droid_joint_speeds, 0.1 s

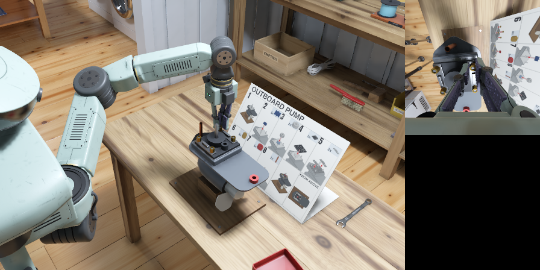R joints -56 111 81 85 70 101 -117, 757 96 262, 0 0 -100, 100 -9 0, 13. Torso joints 617. Base. Camera 112 -639 1008, 48 61 -63, 79 -61 0

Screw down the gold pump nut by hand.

[0.04, -0.16, -0.16, -0.02, 0.15, 0.17, 2.19, 1.00, 0.000, 0.000, 0.000, 0.00]
